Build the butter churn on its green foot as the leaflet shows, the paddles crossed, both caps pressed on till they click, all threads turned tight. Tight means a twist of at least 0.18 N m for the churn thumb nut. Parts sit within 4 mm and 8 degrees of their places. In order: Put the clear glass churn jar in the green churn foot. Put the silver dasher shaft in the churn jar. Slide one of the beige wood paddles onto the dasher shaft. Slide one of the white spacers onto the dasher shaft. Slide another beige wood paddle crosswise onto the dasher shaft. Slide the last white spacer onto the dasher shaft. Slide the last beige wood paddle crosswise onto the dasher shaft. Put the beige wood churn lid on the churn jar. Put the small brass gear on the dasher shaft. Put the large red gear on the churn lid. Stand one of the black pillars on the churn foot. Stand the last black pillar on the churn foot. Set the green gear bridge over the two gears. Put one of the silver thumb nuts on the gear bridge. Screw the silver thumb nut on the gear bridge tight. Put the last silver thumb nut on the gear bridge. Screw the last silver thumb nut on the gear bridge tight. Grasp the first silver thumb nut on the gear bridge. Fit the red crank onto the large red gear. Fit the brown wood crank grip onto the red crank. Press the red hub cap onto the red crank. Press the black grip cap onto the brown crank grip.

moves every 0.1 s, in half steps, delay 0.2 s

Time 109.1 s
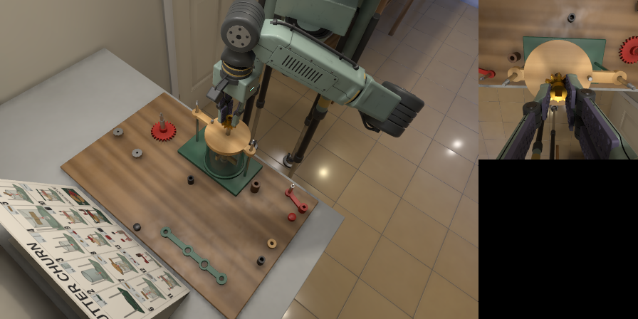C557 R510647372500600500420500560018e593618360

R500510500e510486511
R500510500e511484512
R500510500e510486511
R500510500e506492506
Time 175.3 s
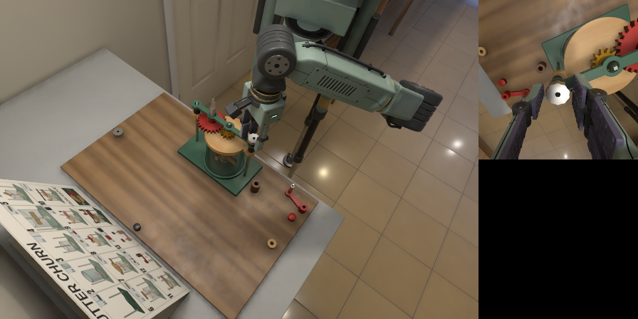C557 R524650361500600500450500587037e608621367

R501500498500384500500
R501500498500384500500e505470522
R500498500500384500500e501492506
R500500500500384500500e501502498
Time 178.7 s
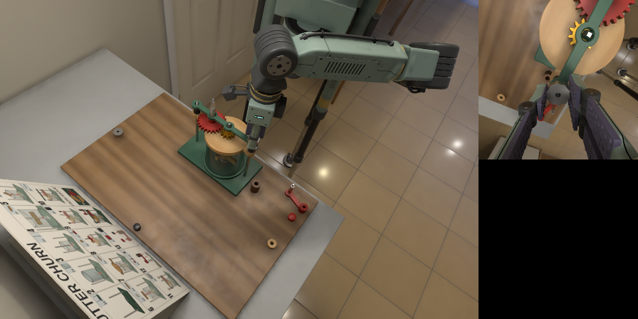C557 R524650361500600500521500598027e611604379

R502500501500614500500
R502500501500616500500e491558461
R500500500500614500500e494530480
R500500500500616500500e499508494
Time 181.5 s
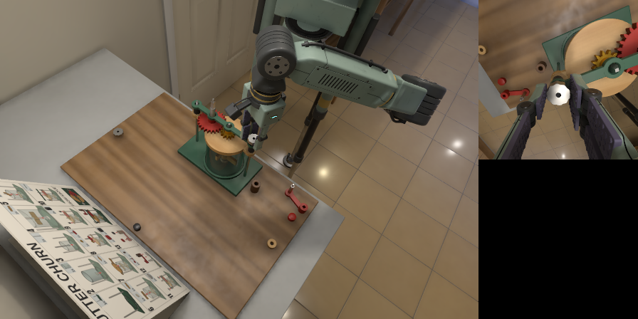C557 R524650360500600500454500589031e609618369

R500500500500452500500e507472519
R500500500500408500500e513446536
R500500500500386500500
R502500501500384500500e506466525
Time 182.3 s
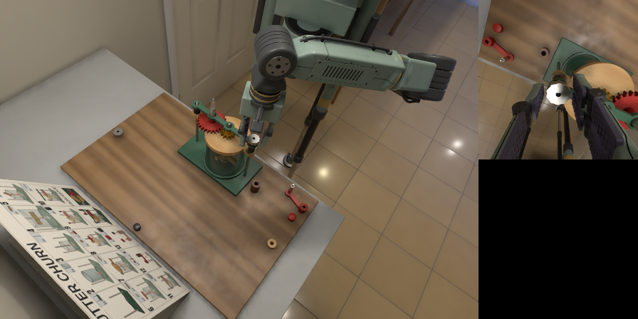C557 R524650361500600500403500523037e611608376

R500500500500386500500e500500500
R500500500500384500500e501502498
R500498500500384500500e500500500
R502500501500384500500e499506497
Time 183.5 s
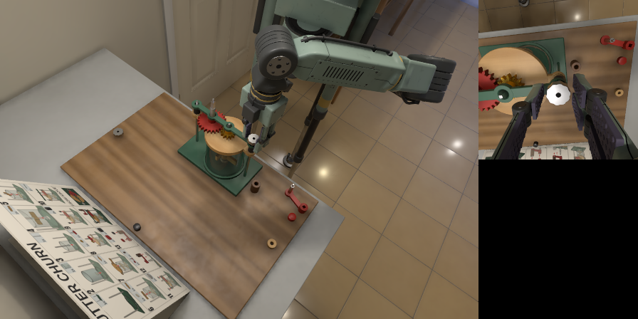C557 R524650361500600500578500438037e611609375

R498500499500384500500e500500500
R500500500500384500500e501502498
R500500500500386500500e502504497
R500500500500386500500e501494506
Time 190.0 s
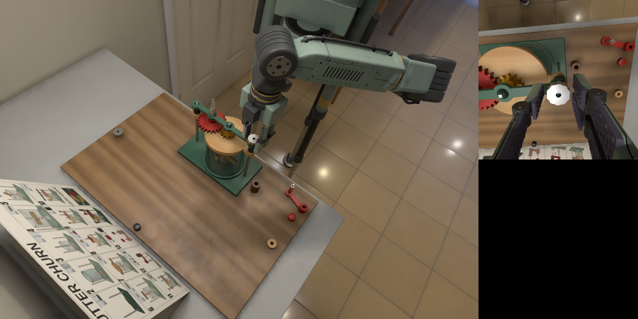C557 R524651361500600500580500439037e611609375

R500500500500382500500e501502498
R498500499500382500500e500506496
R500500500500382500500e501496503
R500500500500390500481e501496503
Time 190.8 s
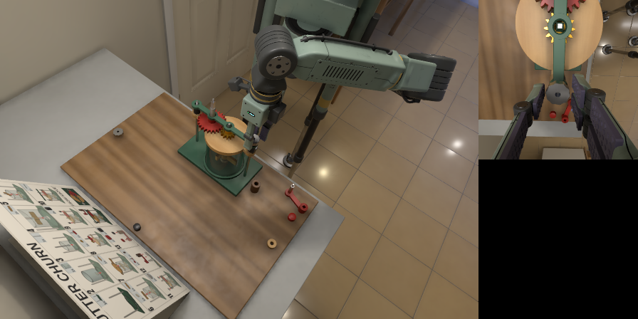C557 R524651361500600500558500581031e611608376

hold
hold
hold
hold
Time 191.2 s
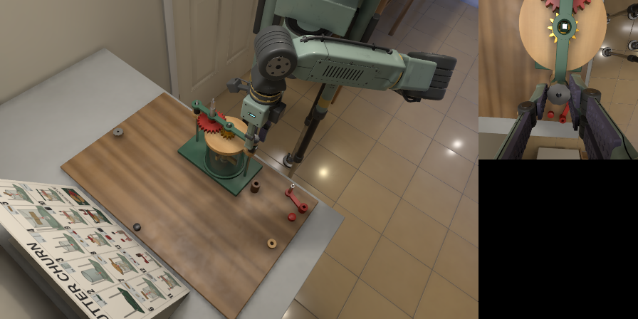C557 R524651360500600500556500583027e611608376

hold
R502500501500546500500
R502500501500590500500
R502500501502606501500e490556463
R502500501500606500500e495528482
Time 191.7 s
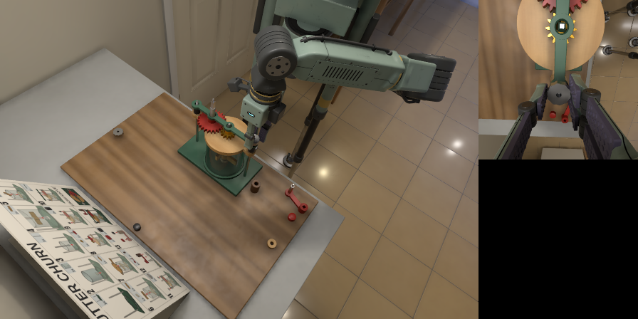C557 R524651360500600500566500575027e611610374

R502500501500606500500e499504497
R502500501500608500500e498506496
R502500501500606500500e498506496
R503500499500608500500e499498502
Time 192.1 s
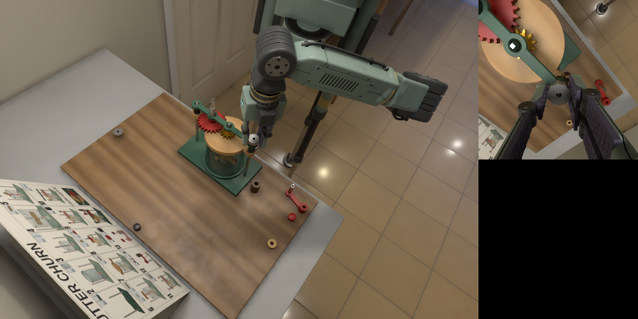C557 R524651361500600500599500515027e610617370

R503500499500610500500e501492506
R503500499500606500500e502500501
R501500498500606500500e498500499
R501500498500606500500e501494503
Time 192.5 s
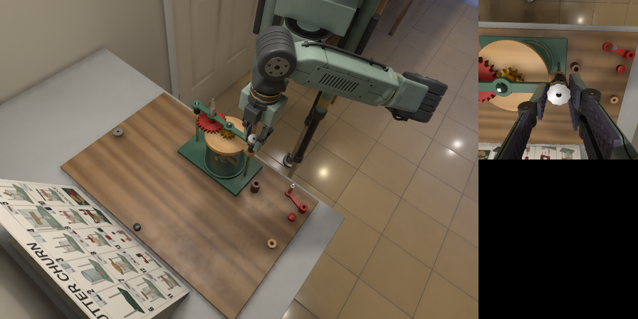C557 R524651361500600500573500432027e610617370

R501500498500606500500e499504497
R501500498500602500500e498506496
R501500498500584500500e498502499
R501500498500564500500e501490506
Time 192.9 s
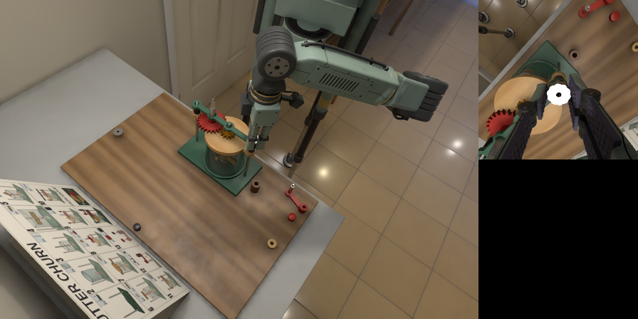C557 R524651361500600500502500400027e610618369

R500500500500552500500e500498500
R498500499500550500500e499496502
R498500499500552500500e500492504
R498500499500550500500
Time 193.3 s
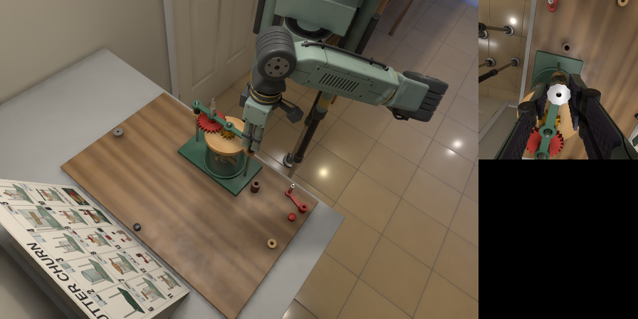C557 R524651361500600500452500412027e610617369

R498500499500536500500
R498500499500524500500e497508493
R498500499500518500500e502498501
R498500499500516500500e501490506
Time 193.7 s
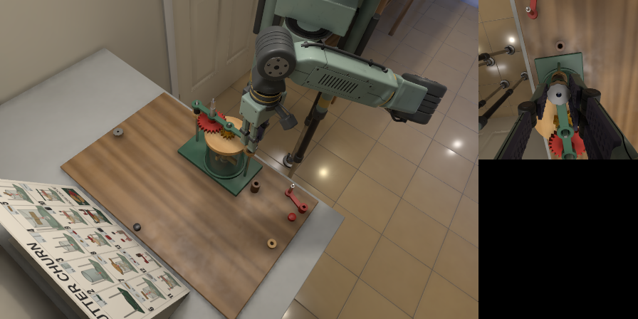C557 R524651361500600500426500433027e609618369

R500500500500498500500e500500500
Re498506496
R500500500500494500500
hold
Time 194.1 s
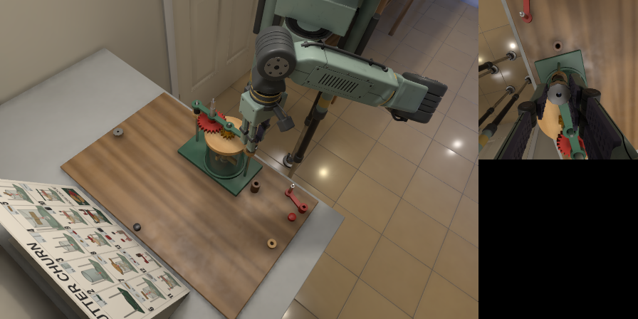C557 R524651361500600500420500439027e609618369

hold
R500500500500500500511
hold
hold
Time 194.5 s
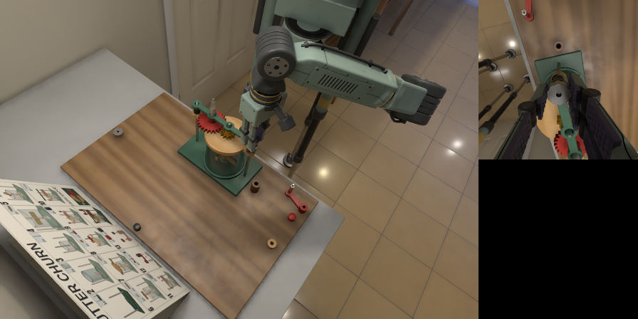C557 R524651361500600500422500438027e609619369

hold
R500496500500500500506
R497480501
R494460501500496500500
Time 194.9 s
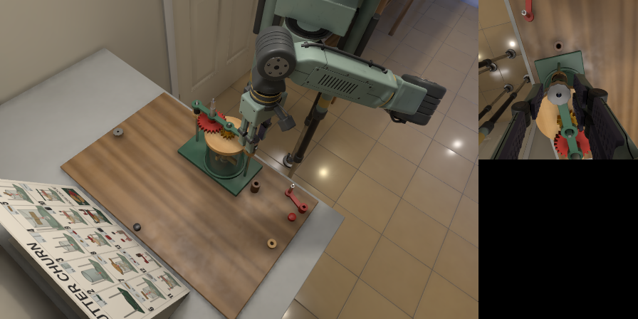C557 R524651361500600500422500438038e609619369

R482450505500488500500
R468448510500480500500e468448506
R444454517500466500500e452432508
R426462524500454500500e439434504
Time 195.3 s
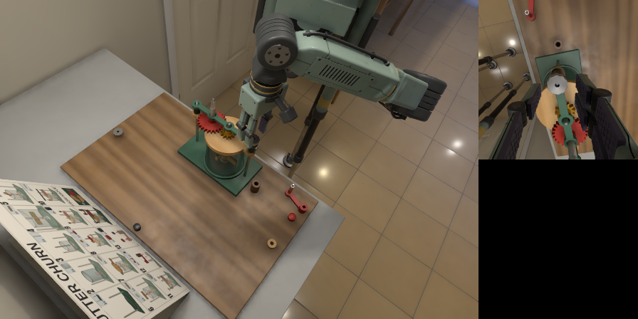C557 R523644361500600500424500435044e606614369

R416466528500448500500e421458486
R412470527500444500500e409486469
R412482527499446502500e409502464
R415498527499446502500e412504471
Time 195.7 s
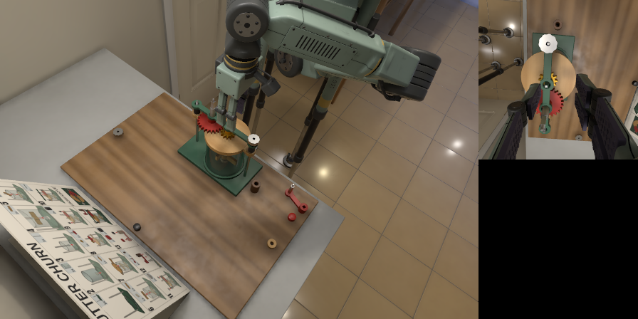C557 R508635366501600500448501414044e593602369

R415522529499446502500e418508477
R414542528499444502500e419518475
R412556527501444503500e416530473
R412560527502446501500e416528480
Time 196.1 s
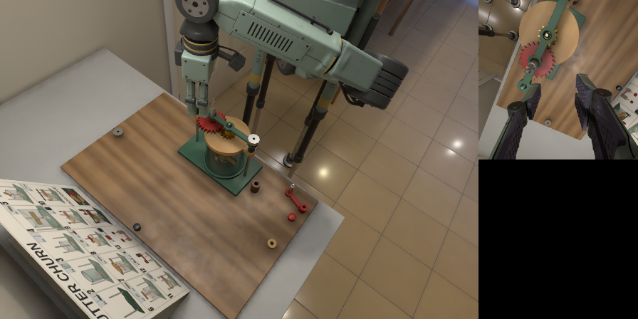C557 R489634372501600500486500401044e574602362

R414562528499446502500e417530486
R414562528499446502500e418530491
R412562527501444503500e420520499
R413562526499444502500e418526503
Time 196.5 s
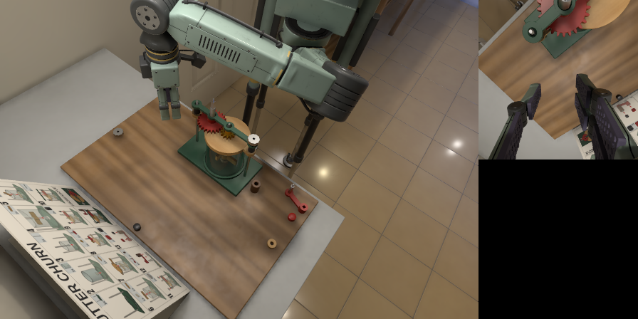C557 R471646378501600500527500404044e555608358

R415560527499446502500e417536504
R412562527501446503500
R413562526499446502500
R416560528499446502500
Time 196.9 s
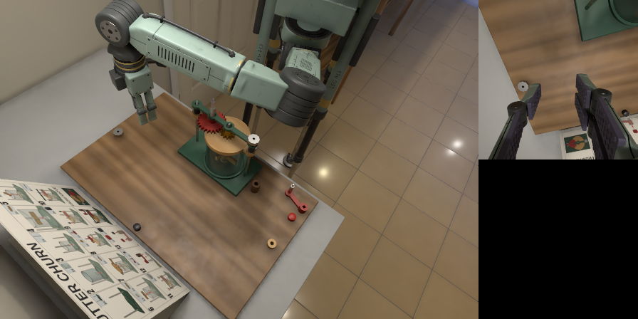C557 R452659384501600500563500422044e536614358

R426558524498454503500
R439554518498462503500e449516520
R461546509501474503500e469512511
R481534504501486503500
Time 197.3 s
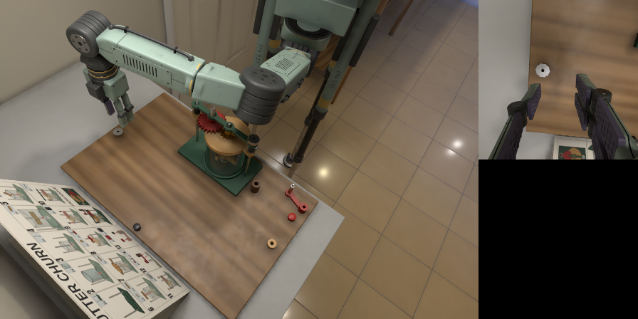C557 R434672390501600500587499452044e519619363

R493518500
R498506499
hold
hold
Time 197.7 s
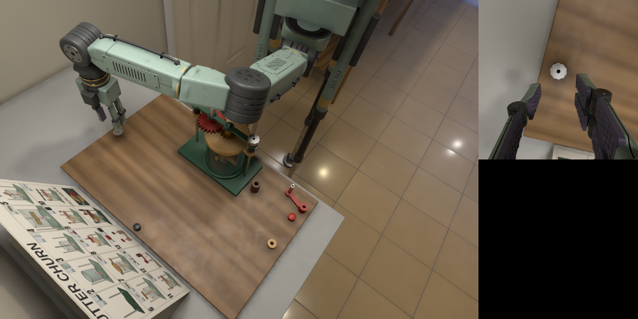C557 R428679391500600500593500463044e515621365

hold
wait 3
R501502498
hold
hold
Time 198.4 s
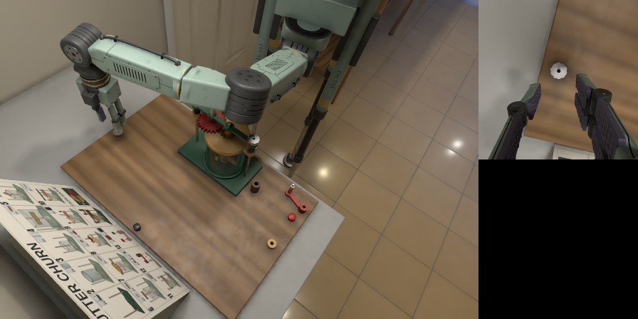C557 R428680391500600500593500463044e515621365

hold
R501518506
R504538509
R504556512
R505558510
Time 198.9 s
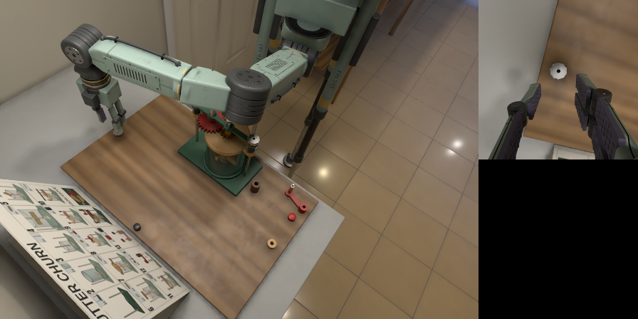C557 R429681391500600500593500463044e515622365

R505552508e498518496
R501534503
R500518500
R500506500
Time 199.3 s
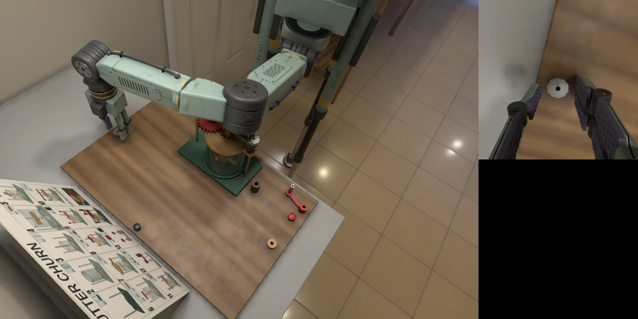C557 R429693393500600500593500463044e515627363

hold
R500500500500500500475
hold
hold
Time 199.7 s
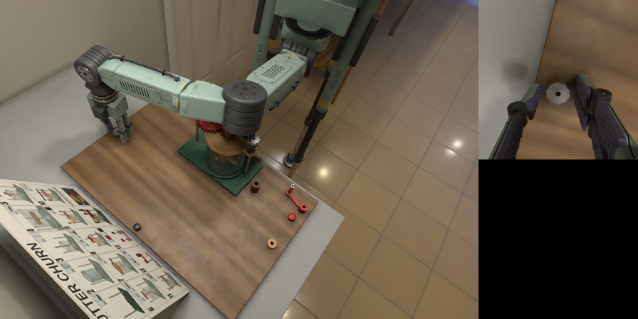C557 R430695393500600500593500463044e515628363

hold
hold
hold
hold
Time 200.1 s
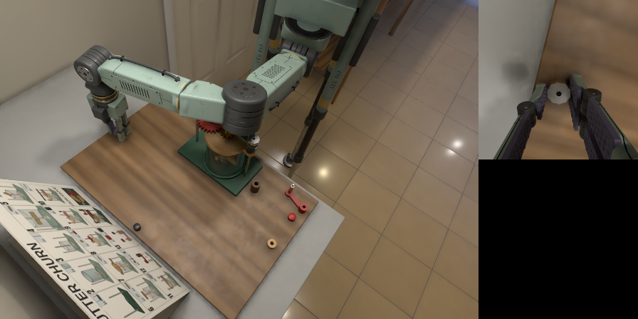C557 R430695393500600500593500463028e515628363

hold
hold
hold
R507480500500496500500
R517460499500490500500
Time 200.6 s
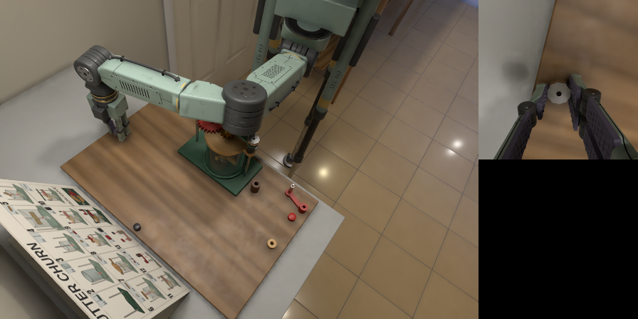C557 R429695393500600500593500463027e515628363

R538444496500482500500
R558434494501472498500
R569430492501464498500e560474479
R577428490501460498500e567474481
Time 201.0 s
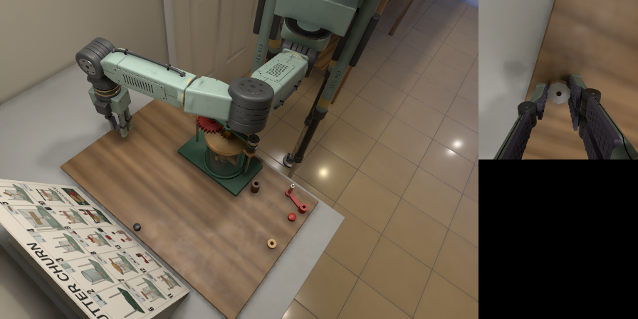C557 R434688393499600500595500470027e519624362

R580428489501458498500e573468485
R582426490501458498500e569482484
R582426490501458498500e569484489
R580426489501458498500
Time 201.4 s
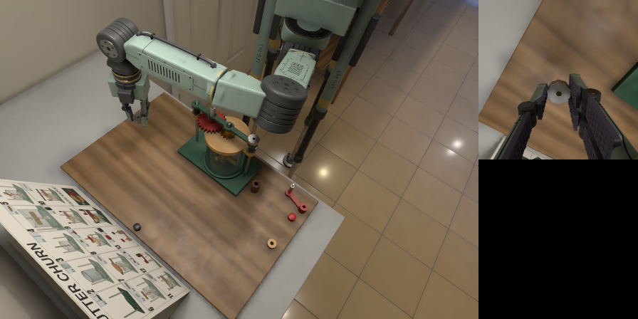C557 R449672391499600500600501498027e534617358

R582424490499458497500
R582426490499458497500
R583430488501456498500
R583434488501456498500
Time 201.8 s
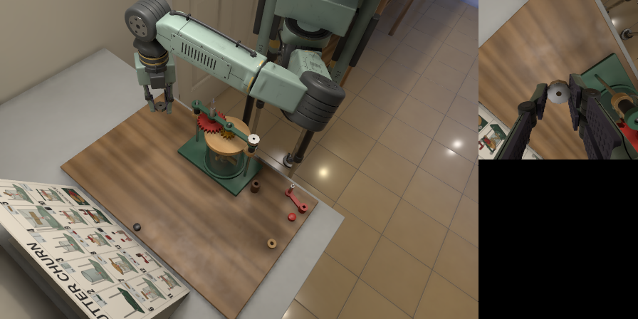C557 R467656389499600500596501529027e550611357

R575446490502462497500
R564458493501466498500
R545484495501476498500
R531506496501484498500e535494508
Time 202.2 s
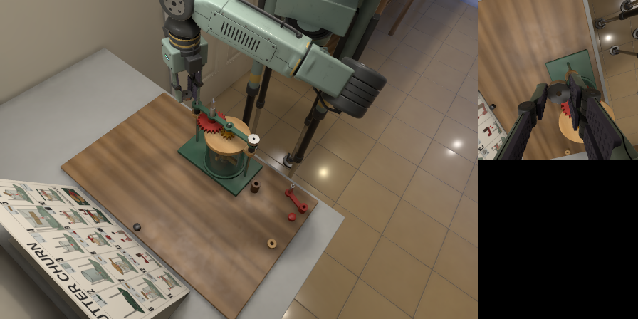C557 R484643387499600500583501556027e567604360

R517522496501492498500
R507528500500496500500
R502520501
hold
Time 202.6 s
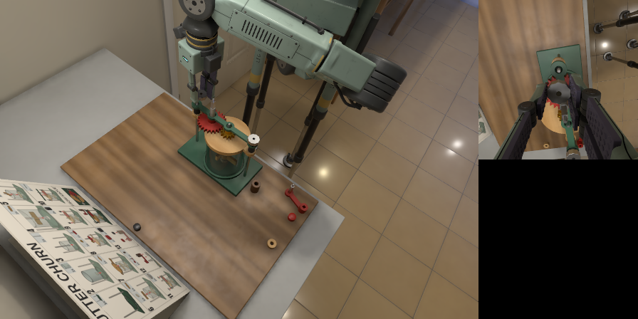C557 R491643386500600500574500567027e576603362

hold
hold
R496502502
R492504505
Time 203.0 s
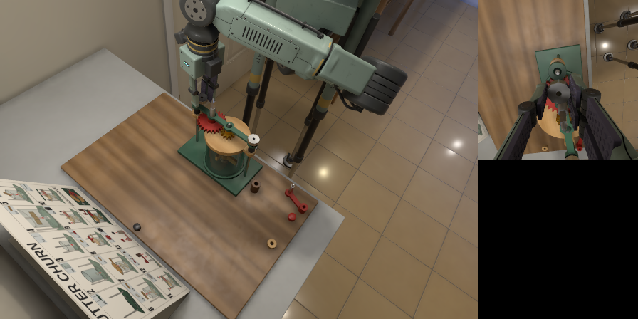C557 R492645386500600500574500567027e576604361

R491504506
R493504507
R493504507
R494504506
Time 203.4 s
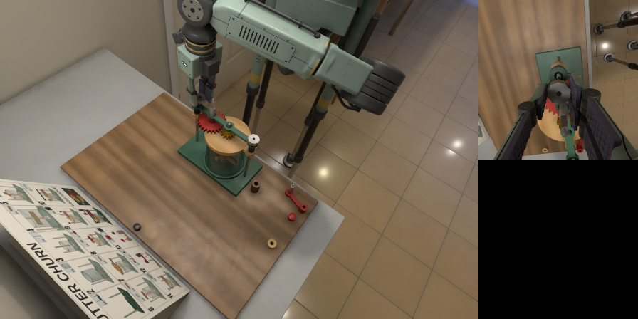C557 R490646387500600500574500567027e575604361

R494506506
R494508506
R495508504
R498508503
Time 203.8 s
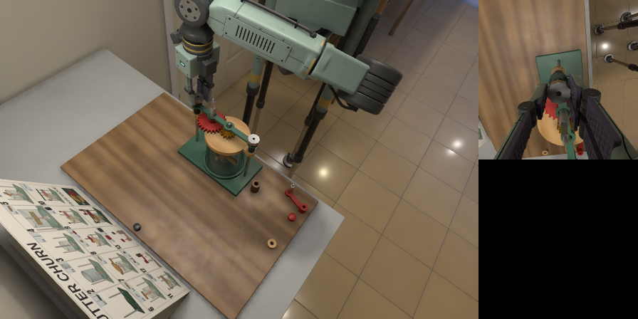C557 R489647388500600500574500567027e573604361

R499510502
R500510500
R500506500
hold
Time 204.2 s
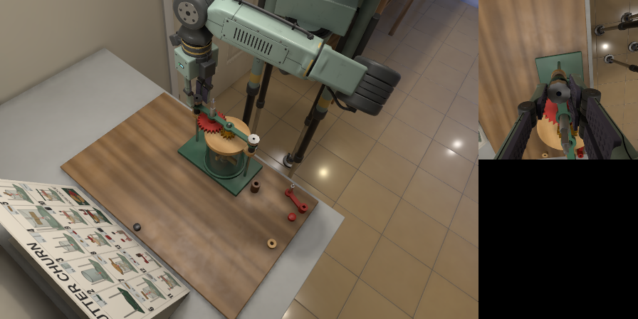C557 R488649389500600500574500567027e573604361

hold
R500504500500548500500
R500504500500594500500
R499504502500612500500
R499504502500614500500e473550476
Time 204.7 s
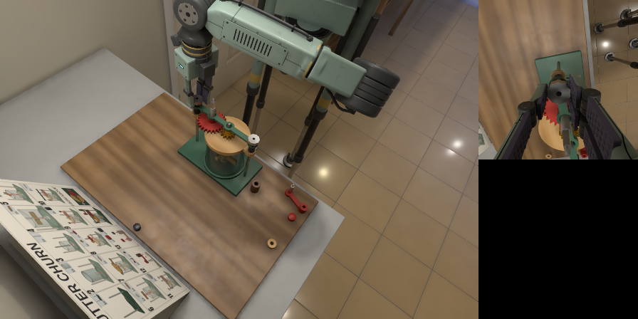C557 R488649389500600500582500557027e572607359

R499504502500614500500e486526489
R499504502500614500500e497506498
R500504500500614500500e498504499
R500504500500614500500e500502500
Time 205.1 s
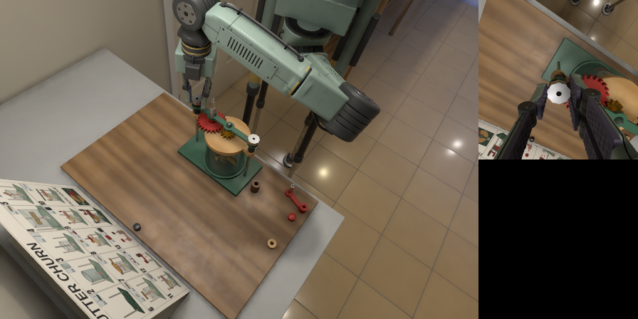C557 R488650389500600500597500477027e567617354

R500504500500614500500e500502500
R500504500500614500500e502498501
R502504501500618500500e501502498
R502504501500614500500e501504498
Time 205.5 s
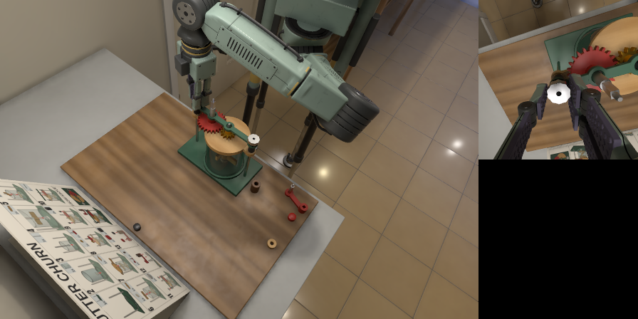C557 R488650389500600500548500412027e566617354

R500504500500614500500e498504499
R500504500500614500500e502498501
R500504500500614500500e503500499
R500504500500616500500e503502499
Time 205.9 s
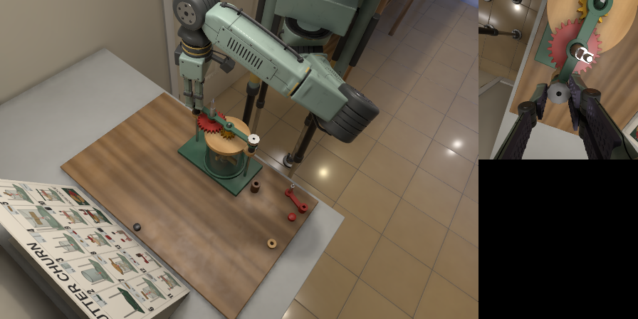C557 R488650389500600500464500407027e566617354

R501504498500616500500e501504498
R501504498500614500500e503502499
R501504498500612500500e500502500
R500504500500614500500e502500501
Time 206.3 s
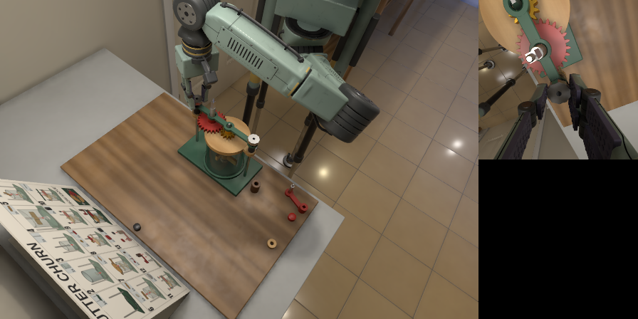C557 R489650389500600500406500466027e567617354

R500504500500616500500e500502500
R498504499500614500500e503500499
R498504499500616500500e501502498
R498504499500616500500e496510495
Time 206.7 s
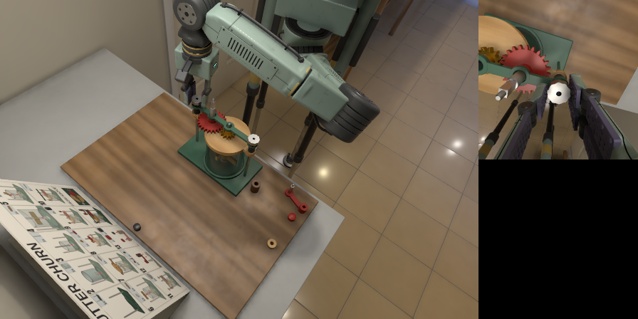C557 R489650389500600500412500547027e567617354

R498504499500616500500e499506497
R498504499500610500510e493516493
R498504499500566500500
R500504500500526500500
